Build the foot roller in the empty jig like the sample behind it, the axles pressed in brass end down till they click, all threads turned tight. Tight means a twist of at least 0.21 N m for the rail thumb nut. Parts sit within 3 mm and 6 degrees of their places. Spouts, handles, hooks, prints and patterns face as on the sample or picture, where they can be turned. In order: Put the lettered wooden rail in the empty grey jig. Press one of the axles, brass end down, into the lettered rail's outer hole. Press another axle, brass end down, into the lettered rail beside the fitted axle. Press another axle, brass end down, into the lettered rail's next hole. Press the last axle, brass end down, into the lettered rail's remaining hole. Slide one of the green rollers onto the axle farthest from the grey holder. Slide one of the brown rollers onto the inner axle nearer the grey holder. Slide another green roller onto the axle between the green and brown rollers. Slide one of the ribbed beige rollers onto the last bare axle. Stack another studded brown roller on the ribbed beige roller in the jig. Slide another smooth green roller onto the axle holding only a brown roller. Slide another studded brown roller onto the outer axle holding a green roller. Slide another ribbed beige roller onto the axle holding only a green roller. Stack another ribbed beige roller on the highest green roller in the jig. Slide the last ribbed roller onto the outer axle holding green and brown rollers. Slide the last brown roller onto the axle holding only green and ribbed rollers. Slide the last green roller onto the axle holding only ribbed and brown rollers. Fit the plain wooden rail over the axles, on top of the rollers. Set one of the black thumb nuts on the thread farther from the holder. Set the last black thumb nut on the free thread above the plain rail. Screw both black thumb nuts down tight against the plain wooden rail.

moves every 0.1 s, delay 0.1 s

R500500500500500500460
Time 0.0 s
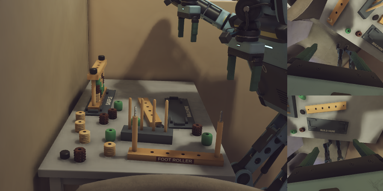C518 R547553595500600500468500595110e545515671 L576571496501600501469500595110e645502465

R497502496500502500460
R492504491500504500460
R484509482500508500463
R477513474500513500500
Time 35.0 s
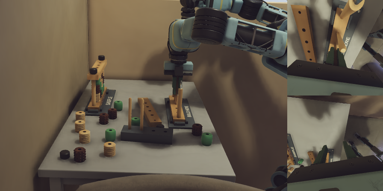C518 R554572657499600499595501531051e628526677 L538609585500600499600499499009e551531514

L500499500
L500498500
hold
L500498500
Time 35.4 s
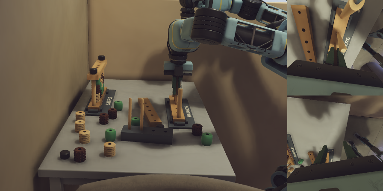C518 R553573658499600499595501531051e628526677 L538608585501600499600499499009e552531514

hold
hold
hold
L500500500500501500513
hold
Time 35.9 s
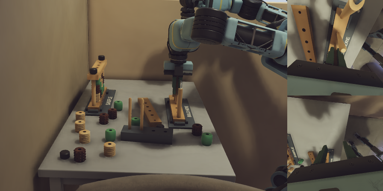C518 R553572658499600499595501531051e628526677 L538608585501600500600499499009e552531513

hold
hold
L500499500
L500492500
L500482500
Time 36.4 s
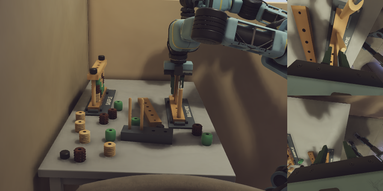C518 R553572658499600499595501531051e628526677 L538608585501600500600499498022e552531513

L500469500
L500458500e505487496
L500454500
L499457498
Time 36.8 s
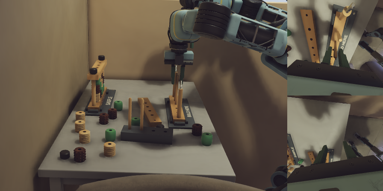C518 R553572658499600499595501531051e628526677 L538595586501600500600499498022e553526512

L496463493
L492470485500500500503
L487477473
L482484463
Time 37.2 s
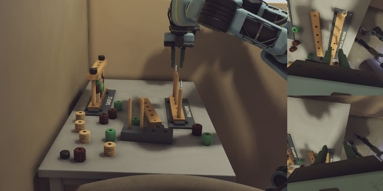C518 R553572658499600499595501531051e628526677 L536578582501600500600499498025e556520508

L478491457e508509470
L477498454e508514470
L477503454e509514471
L478506455e509515474
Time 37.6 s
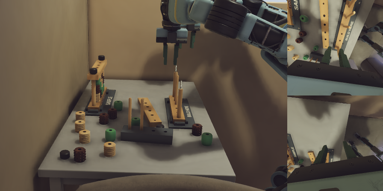C518 R553572657499600499595501531051e628526677 L527574564501600500600499498025e560524495

L478509456e509516476
L478512455
L478513456
L478514456499499500500
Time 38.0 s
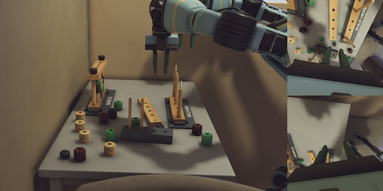C518 R553572658499600499595501531051e628526677 L518578544501600500600499498025e564531484

L479515457
L480515459
L483513466
L487511473
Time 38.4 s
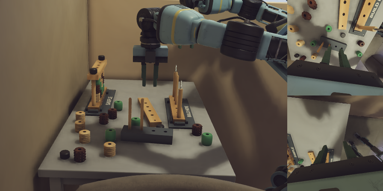C518 R553572658499600499595501531051e628526677 L508584525501600500600499499025e568536478

L491507482
L495504490
L498501496
hold
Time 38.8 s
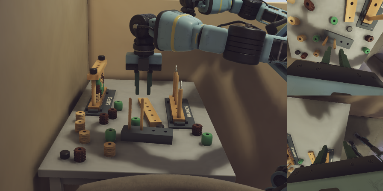C518 R553572658499600499595501531051e628526677 L504588517501600500600499499025e568538476

hold
hold
hold
L499508501
L499518501
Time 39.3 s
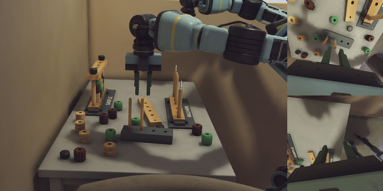C518 R553572658499600499595501531051e628526677 L504588517501600500600499499025e569538476

L500527500
L500533499
L500535499
L500534500e499511499
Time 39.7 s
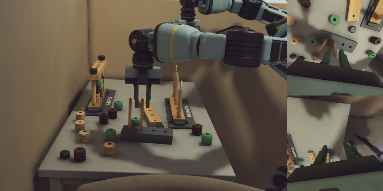C518 R553572657499600499595501531051e628526677 L504601516501600499600499499025e568540476

L500527500
L500519500
L500509500
hold
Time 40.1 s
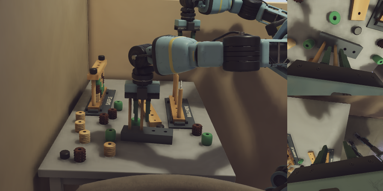C518 R553572657499600499595501531051e628526677 L504611516501600499600499499025e567543476

hold
L500500500500500500475
hold
hold
hold
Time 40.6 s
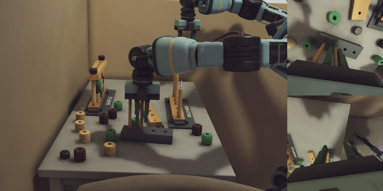C518 R553572658499600499595501531051e628526677 L504611516501600500600499499010e567544476

hold
hold
hold
L500491500
L500482500
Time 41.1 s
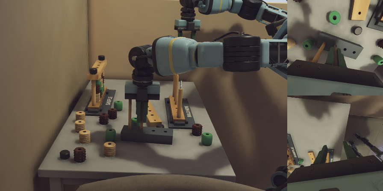C518 R553572658499600499595501531051e628526677 L504611516501600499600499499009e567544476

L500474501
L501469502
L505468509
L511470518
